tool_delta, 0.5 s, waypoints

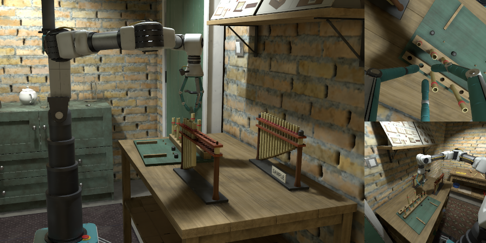R 52 305 1763, 0 100 1, -33 -1 95, 27, tips 0 -20 200, 18 10 200, -17 10 200. Base. Camera 1333, 0 20 98, 100 -1 0

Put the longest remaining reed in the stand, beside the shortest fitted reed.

R436679537501500500501i500500500m500500500 B500500500
